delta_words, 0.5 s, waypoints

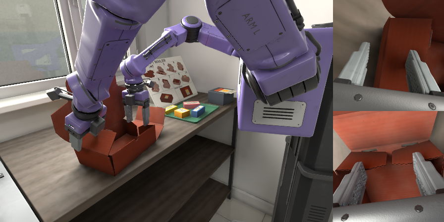R -129 302 724, -1 100 0, 89 1 -46, 70. L -248 260 505, -37 82 43, 46 -24 86, 55. Base. Camera 382, -2 35 94, 100 4 0

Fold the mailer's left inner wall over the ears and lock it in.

R down 7 away 2 tipright 1 open 1 L right 5 down 35 away 25 tipnear 2 tipleft 1 close 1 B499500500
